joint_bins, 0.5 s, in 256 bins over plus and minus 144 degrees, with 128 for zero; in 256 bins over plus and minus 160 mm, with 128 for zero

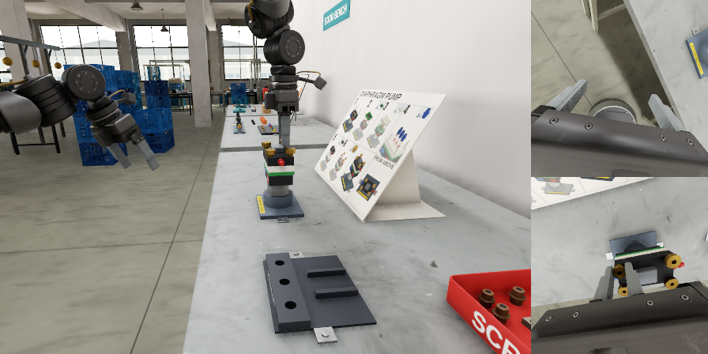R joints 90 -3 -139 50 -49 28 -157, 646 -121 156, 0 0 -100, -75 -66 0, 20. L joints -6 2 -16 121 -1 -90 17, 426 157 111, 40 -11 -91, -3 -99 11, 110. Torso joints 912. Base. Camera -7 -512 298, 79 54 -29, 56 -83 -2

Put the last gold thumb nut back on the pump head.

125 129 139 123 119 122 158 0 128 128 128 128 128 128 128 255 128 128 128 128
